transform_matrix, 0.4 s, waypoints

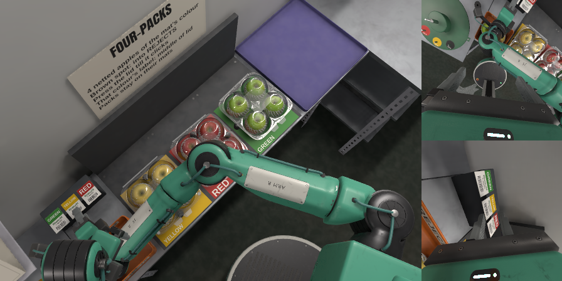R 786 22 135, 81 -35 -48, 44 -18 88, 29. L 575 75 406, 0 0 -100, 0 -100 0, 110. Base. Camera 380 -12 1193, 13 -29 -95, -92 -40 0
right matrix: 0.388 0.445 0.807 0.786 0.922 -0.176 -0.346 0.022 -0.012 0.878 -0.478 0.135; gripper: 0.029
left matrix: 1.000 0.000 -0.002 0.575 0.000 -1.000 0.000 0.075 -0.002 0.000 -1.000 0.406; gripper: 0.110
base: 0.000 0.000 0.000

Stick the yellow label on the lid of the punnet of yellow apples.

right matrix: 0.388 0.446 0.807 0.810 0.922 -0.176 -0.346 0.018 -0.012 0.878 -0.479 0.110
left matrix: 1.000 0.000 -0.002 0.576 0.000 -1.000 0.002 0.075 -0.002 -0.002 -1.000 0.406
